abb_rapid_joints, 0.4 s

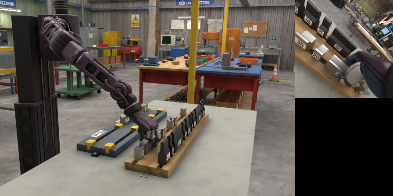R joints 74 61 -113 55 95 -19 17, 541 -499 45, 0 1 -100, 96 -28 0, 20, tips 13 23 104, 21 55 106, 5 56 105, -8 34 52, -18 33 48. Torso joints 775. Base. Camera 626 -1378 404, -10 97 -22, 99 11 2
MoveAbsJ [73.8,60.9,-113.4,54.9,94.8,-18.6,16.8], vmax, fine, tool0;
g_MoveTo 20.0;
Set_thumb [12.8,23.0,104.3];
Set_index [20.6,55.5,105.6];
Set_middle [4.8,55.7,105.1];
Set_ring [-8.1,33.7,52.3];
Set_little [-17.5,33.1,47.5];
Set_torso [775.3];
Set_base [0.0,0.0,0.0];

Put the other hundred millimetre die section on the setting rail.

MoveAbsJ [75.5,62.0,-114.3,57.1,92.0,-19.2,19.7], vmax, fine, tool0;
g_MoveTo 5.6;
Set_thumb [15.8,52.0,91.6];
Set_index [18.1,39.0,100.0];
Set_middle [4.3,41.9,99.1];
Set_ring [-8.1,33.6,49.2];
Set_little [-16.8,34.1,44.6];
Set_base [0.0,-0.2,0.0];
